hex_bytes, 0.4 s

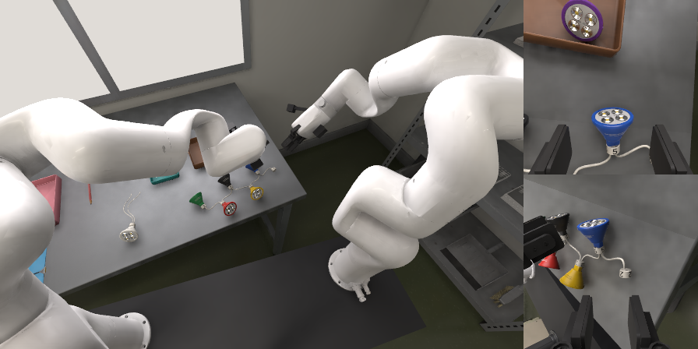R 102 587 553, -65 70 -31, 52 70 48, 29. L -47 599 501, -7 85 53, 83 -24 50, 63. Camera 696, 0 81 58, 100 0 0

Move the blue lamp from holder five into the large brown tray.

7F07FE80B7F782C830ACD75D8128138238387CB498
